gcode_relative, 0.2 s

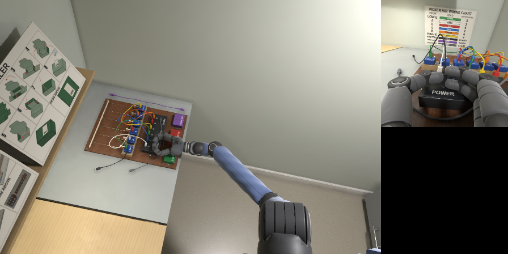R 555 -802 63, 99 0 -13, 1 -100 4, 3, tips 0 -14 159, 15 10 161, -15 13 161. Base. Camera 391 41 1557, -1 -56 -83, -98 -16 12

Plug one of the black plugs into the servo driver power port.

G91 G1 X0.1 Y-1.0 Z0.9 A0.0 B0.0 C0.0 S0.0
